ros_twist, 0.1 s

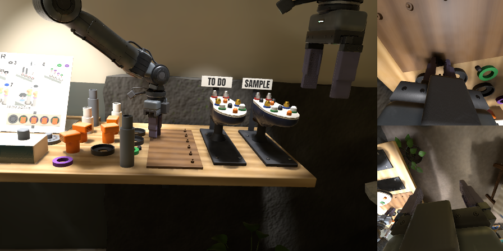R 525 -101 286, 0 0 -100, 0 -100 0, 94. L 220 400 27, 0 0 -100, -38 -92 0, 23. Base. Camera 239 -600 345, 10 96 -27, 99 -8 6

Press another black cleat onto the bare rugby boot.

right_twist: {linear: {x: 0.000, y: 0.000, z: 0.000}, angular: {x: 0.00, y: 0.00, z: 0.00}}
right_gripper: {position: 0.094}
left_twist: {linear: {x: 0.000, y: 0.000, z: 0.000}, angular: {x: 0.00, y: 0.00, z: 0.00}}
left_gripper: {position: 0.023}
cmd_vel: {linear: {x: 0.000, y: 0.000}, angular: {z: 0.00}}
